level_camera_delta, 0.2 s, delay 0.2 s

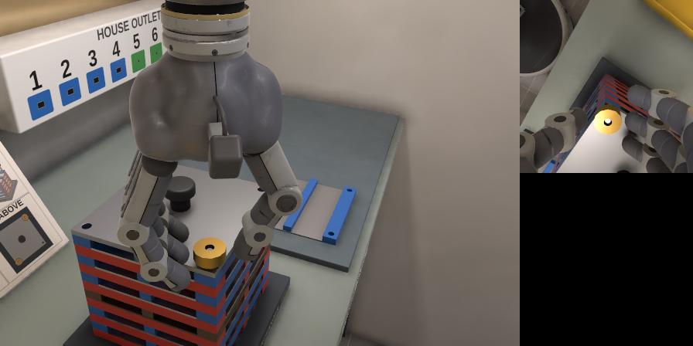R -33 263 318, 0 100 0, -99 0 -16, 39, tips 0 -32 176, 30 30 178, 0 30 178, -30 30 178. Base. Camera 462, 2 51 86, 100 -4 0

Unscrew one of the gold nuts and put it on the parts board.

R499499498500596500501t500501500i500500500m500501500r500500500 B500500500
